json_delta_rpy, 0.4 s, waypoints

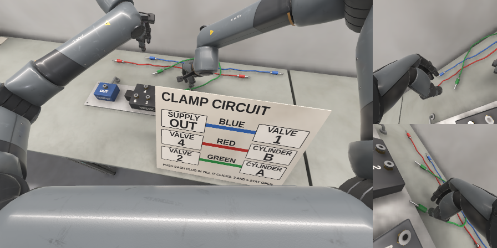R 599 -14 45, 3 -2 -100, 94 35 2, 19, tips 17 31 123, 25 66 124, 6 67 124, -13 41 66. L 668 162 187, 3 4 -100, -100 10 -3, 29, tips 16 -24 124, 26 -69 125, 6 -69 125, -13 -40 67. Base. Head 0 62. Camera 114 0 559, 47 0 -88, 0 -100 0

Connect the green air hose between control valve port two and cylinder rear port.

{"right": {"position": {"x": -10.7, "y": 4.8, "z": -22.7}, "rotation": {"roll": 0.0, "pitch": 0.4, "yaw": 3.3}, "grip": 0.16, "thumb": {"thumb_x": 0.2, "thumb_y": 3.8, "thumb_z": -0.7}, "index": {"index_x": -0.1, "index_y": -2.9, "index_z": -0.5}, "middle": {"middle_x": 0.0, "middle_y": -1.6, "middle_z": 0.1}, "ring": {"ring_x": 0.0, "ring_y": -0.2, "ring_z": -0.5}}, "left": {"position": {"x": 0.6, "y": -0.1, "z": -0.4}, "thumb": {"thumb_x": 0.1, "thumb_y": 0.1, "thumb_z": 0.0}, "index": {"index_x": -0.3, "index_y": -0.1, "index_z": 0.0}, "middle": {"middle_x": 0.0, "middle_y": -0.1, "middle_z": 0.0}, "ring": {"ring_x": -0.3, "ring_y": 0.2, "ring_z": -0.7}}, "base": {"forward": -0.1, "left": 0.0, "turn_left": 0.0}}
